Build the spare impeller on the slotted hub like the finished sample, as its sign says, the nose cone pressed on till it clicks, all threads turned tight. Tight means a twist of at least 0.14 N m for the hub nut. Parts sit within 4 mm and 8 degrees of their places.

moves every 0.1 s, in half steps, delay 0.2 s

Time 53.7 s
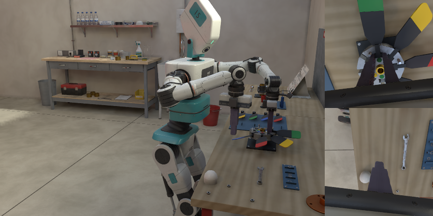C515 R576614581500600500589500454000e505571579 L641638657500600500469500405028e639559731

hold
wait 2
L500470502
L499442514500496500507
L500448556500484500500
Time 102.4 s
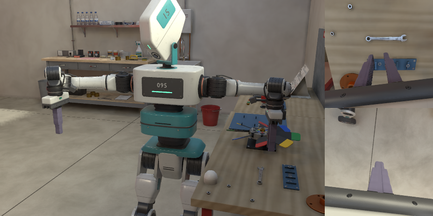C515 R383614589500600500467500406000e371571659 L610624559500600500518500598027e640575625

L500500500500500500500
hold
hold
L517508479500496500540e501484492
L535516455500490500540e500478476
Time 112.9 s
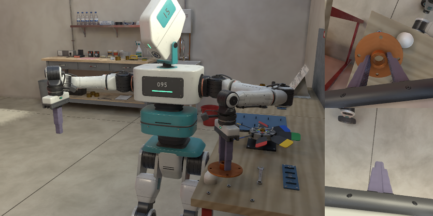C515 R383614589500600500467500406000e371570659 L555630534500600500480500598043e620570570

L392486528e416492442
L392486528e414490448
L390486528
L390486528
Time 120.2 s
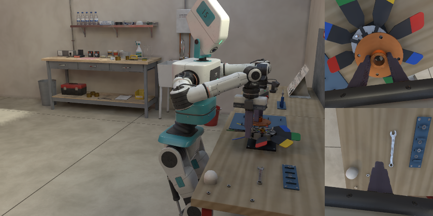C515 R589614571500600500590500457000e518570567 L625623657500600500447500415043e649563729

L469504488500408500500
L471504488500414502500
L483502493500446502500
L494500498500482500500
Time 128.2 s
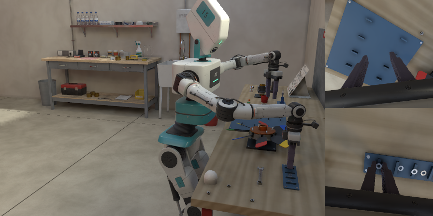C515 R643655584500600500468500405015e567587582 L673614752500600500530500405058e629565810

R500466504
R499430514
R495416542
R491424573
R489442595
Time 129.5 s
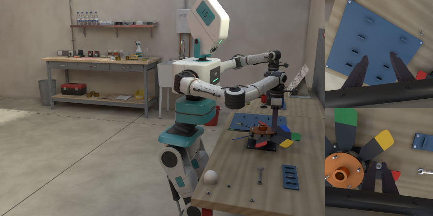C515 R637628633500600500468500405014e577575587 L673615752500600500530500405058e629565810

R486472613e544462555
R486478615500500500500e544460563
R487488609e541474565
R492514581e530504550
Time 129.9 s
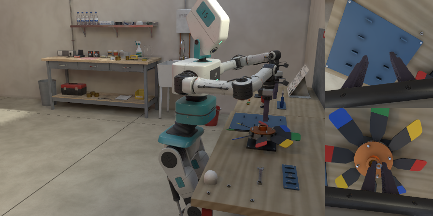C515 R634622658500600500468500405014e587568598 L673614752500600500530500405058e629566810

R495530546e516520527
R497526520e505516508
Re500506500
hold
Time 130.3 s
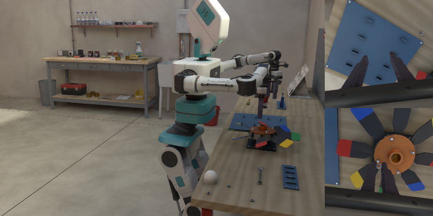C515 R632625673500600500468500405014e594567609 L673614752500600500530500405058e629565810

hold
hold
R500500500
R500508500
R502522498
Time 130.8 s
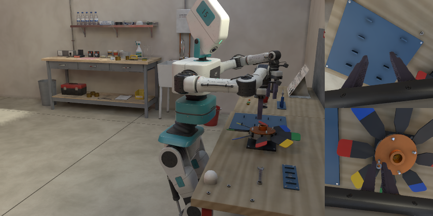C515 R632625673500600500468500405014e594567609 L673614752500600500530500405058e629565810

R502532498
R502532498
R500522500
R500510500
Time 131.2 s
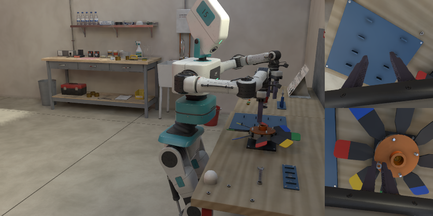C515 R632630673500600500468500405014e594569609 L673614752500600500530500405058e629565810

hold
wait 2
R500504500
R500510500
R500512500
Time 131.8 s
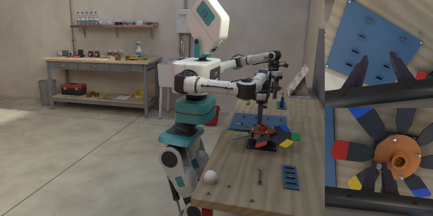C515 R633633673500600500468500405014e594571609 L673614752500600500530500405058e629565810

R500512500
R500510500
R500508500
R500506500
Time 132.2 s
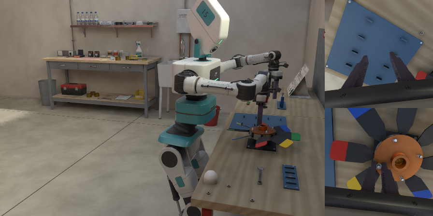C515 R633635673500600500468500405014e594572609 L673614752500600500530500405058e629565810

hold
hold
R500500500500500500510
R500500500500500500508
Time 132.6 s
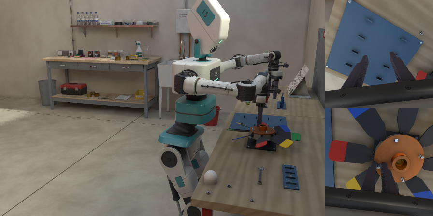C515 R633636673500600500468500405014e594573609 L673614752500600500530500405058e629565810

hold
hold
hold
hold
R500468496500498500500
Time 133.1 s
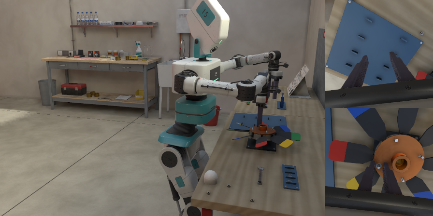C515 R633636673500600500468500405022e594573609 L673614752500600500530500405058e629565810

R501440484500494500504
R504448444500476500500 L500500500
R505472399500456500500
R506492377500448500500
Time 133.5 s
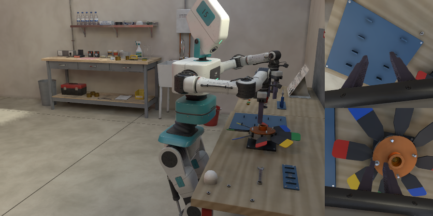C515 R633628670500600500473500404022e593569608 L673614752500600500530500405058e629565810

R505504373500446500500
R507508375500446502500
R507508373500446502500
R507508373500444500500
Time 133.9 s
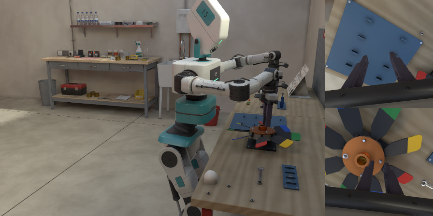C515 R634627644501600500511500401026e582569592 L673615752500600500530500405058e629565810

R507508373498444498500
R507508375498446498500
R507508375500446500500
R507508375500444500500
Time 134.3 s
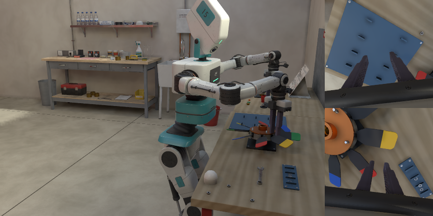C515 R635628616500600500550500414026e570570581 L673615752500600500530500405058e629565810

R507510375498444500500
R508518377498446500500
R506532381498448498500
R505560401498456498500
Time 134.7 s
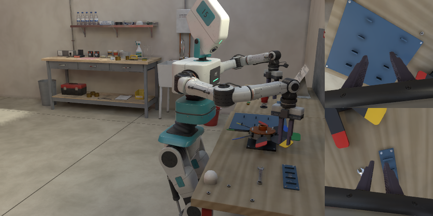C515 R637631588500600501581501441026e563570577 L673615752500600500530500405058e629565810

R505586425498466500500
R503588460498480500500
R503572488
R502542500
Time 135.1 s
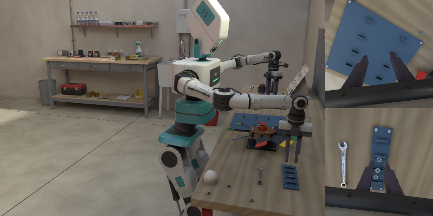C515 R637645568499600501594501467026e563575577 L673615752500600500530500405058e629565810

hold
hold
hold
R500514502
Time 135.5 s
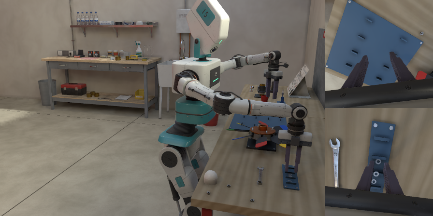C515 R637652567500600500595500468026e563579578 L673615752500600500530500405058e629565810

R498528504500498500500
R496522504
hold
R500500500
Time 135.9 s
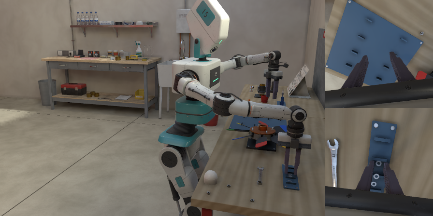C515 R637656568500600500595500469026e563580578 L673615752500600500530500405058e629565810

hold
hold
R500504500
R500510500
R500512500
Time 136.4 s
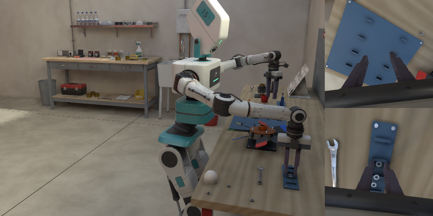C515 R637656568500600500595500469026e563581578 L673615752500600500530500405058e629565810

R500508500
R500500500
hold
hold
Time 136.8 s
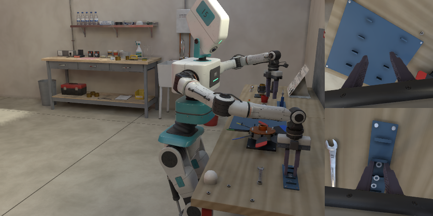C515 R637657568500600500595500469026e563581578 L673614752500600500530500405058e629565810

hold
hold
hold
R500500500500500500474
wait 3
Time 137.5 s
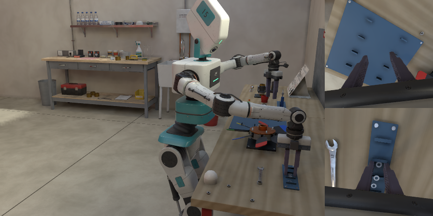C515 R637657568500600500595500469026e563581578 L673615752500600500530500405058e629565810

hold
hold
hold
hold
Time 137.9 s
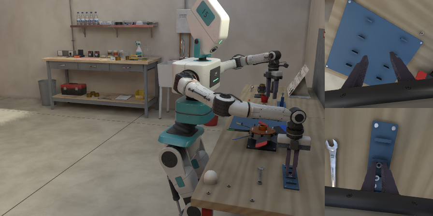C515 R637657568500600500595500469014e563581578 L673615752500600500530500405058e629565810

R500466504
R499432514
R499418544
R497424574
R497438594
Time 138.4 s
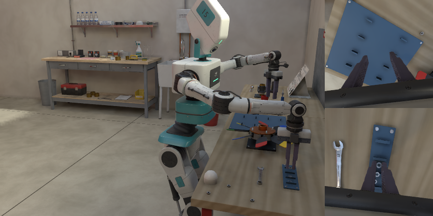C515 R637648571500600500595499469014e562578577 L673615752500600500530500405058e629565810

R495452607
R494462611
R494464613
R496464613
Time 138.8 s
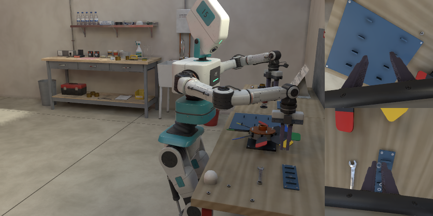C515 R636635592500600499595499469014e562573576 L673615752500600500530500405058e629565810

R496464613
R496464613
R496466613
R496470613
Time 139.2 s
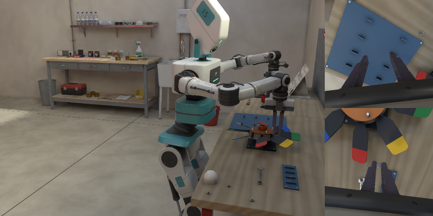C515 R635627617500600499595499469014e569571580 L673615752500600500530500405058e629565810

R495478609
R496506580
R497528548
R499526520
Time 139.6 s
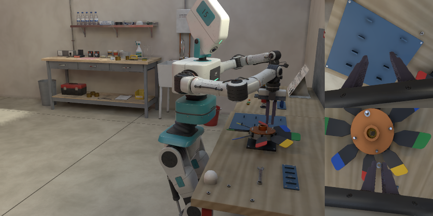C515 R634621641500600499595500469014e579568589 L673615752500600500530500405058e629565810

R500510506
hold
hold
R500514500
R498528502
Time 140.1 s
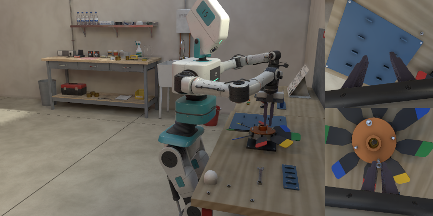C515 R634626645500600500595500469014e582570592 L673615752500600500530500405058e629565810

R498532502
R500528500
R500516500
hold
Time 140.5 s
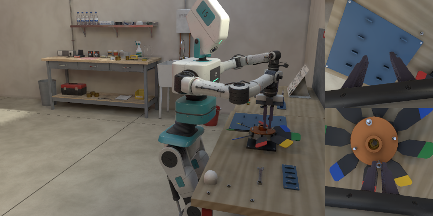C515 R634630645500600500595500469014e582572592 L673615752500600500530500405058e629565810

hold
R500500500
R500506500
R500510500
R500512500
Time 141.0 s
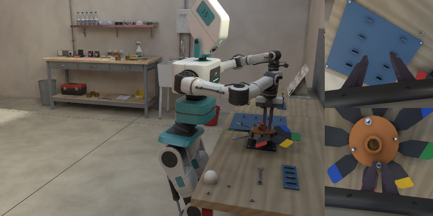C515 R634632645500600500595500469014e582573592 L673615752500600500530500405058e629565810

R500512500
R500510500
R500508500
R500506500
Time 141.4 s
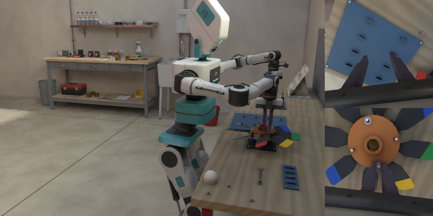C515 R634635645500600500595500469014e582574592 L673615752500600500530500405058e629565810

hold
hold
R500500500500500500510
R500500500500500500508
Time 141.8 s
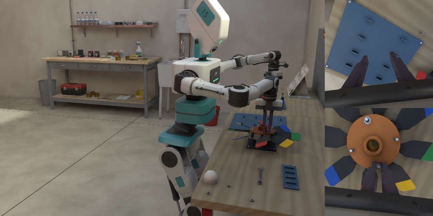C515 R634636645500600500595500469014e582575592 L673615752500600500530500405058e629565810

hold
hold
hold
hold
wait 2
